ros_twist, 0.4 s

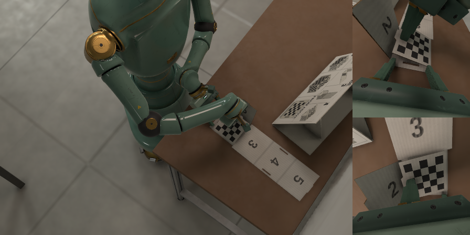R 501 -15 45, 1 23 -97, 0 -97 -23, 0. L 432 -44 18, 78 0 -63, 0 -100 0, 76. Base. Camera 883 -630 1759, -30 25 -92, 74 67 -6

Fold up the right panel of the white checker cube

right_twist: {linear: {x: 0.000, y: -0.007, z: -0.030}, angular: {x: 0.35, y: 0.01, z: 0.00}}
right_gripper: {position: 0.000}
left_twist: {linear: {x: 0.000, y: 0.000, z: 0.000}, angular: {x: 0.00, y: 0.00, z: 0.00}}
left_gripper: {position: 0.076}
cmd_vel: {linear: {x: 0.000, y: 0.000}, angular: {z: 0.000}}
